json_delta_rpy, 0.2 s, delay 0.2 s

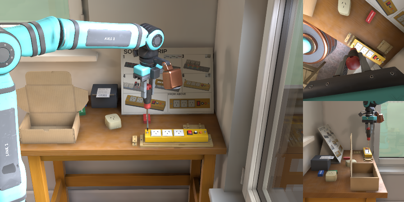R 635 -93 223, 0 4 -100, 100 -5 -1, 31. Base. Camera -410 -989 918, 68 57 -47, 64 -77 0

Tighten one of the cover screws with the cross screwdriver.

{"arm": {"position": {"x": 0.1, "y": 0.6, "z": 0.6}, "rotation": {"roll": -0.1, "pitch": -0.1, "yaw": 23.8}, "grip": 0.20}}
